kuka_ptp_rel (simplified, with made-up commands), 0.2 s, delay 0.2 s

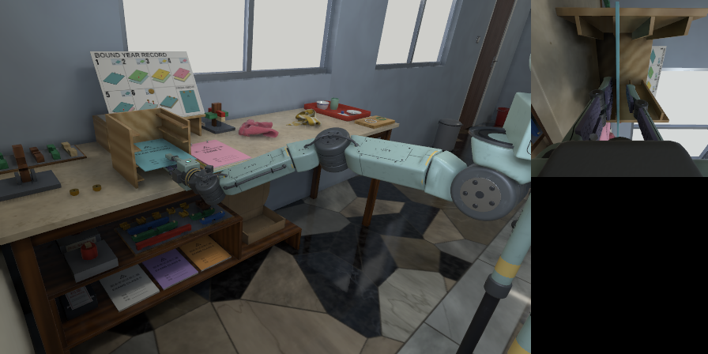R joints 21 88 -118 57 -3 -58 29, 1097 -22 84, 94 -34 0, 0 0 100, 22. Torso joints 617. Base. Camera 356 731 521, 41 -81 -42, -88 -48 6

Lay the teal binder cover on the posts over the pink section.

PTP_REL {A1 0.09, A2 0.02, A3 0.00, A4 0.15, A5 -0.03, A6 -0.06, A7 0.02}
GRIP(0.6)
